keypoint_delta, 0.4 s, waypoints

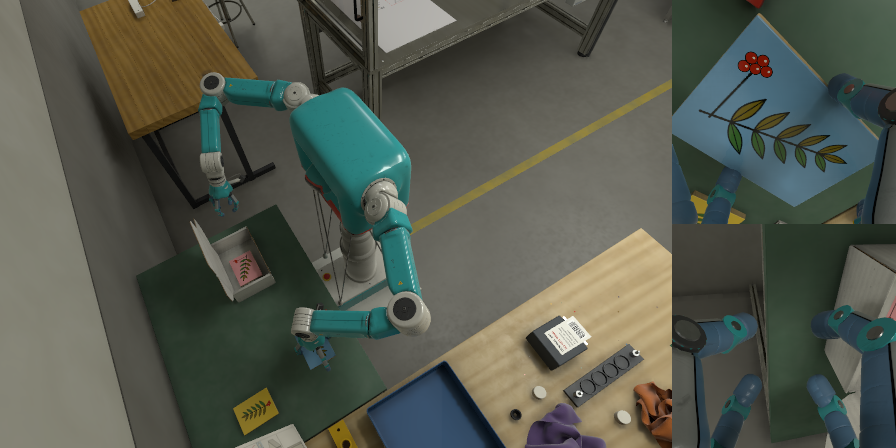R -539 1279 861, -4 97 -26, -25 -26 -93, 50, tips 0 -31 123, 32 0 123, 0 32 123, -31 0 123. L -185 1309 344, 0 100 0, 89 0 47, 85, tips 0 44 123, 88 0 114, 0 -54 125, -89 0 114. Base. Camera 1396, -8 86 51, 100 9 0

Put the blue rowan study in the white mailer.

R500500500t500501500i500500500m500500500r500500500 L380465581485500494513499504t500488498i500500500m500517500r500500500 B500500500
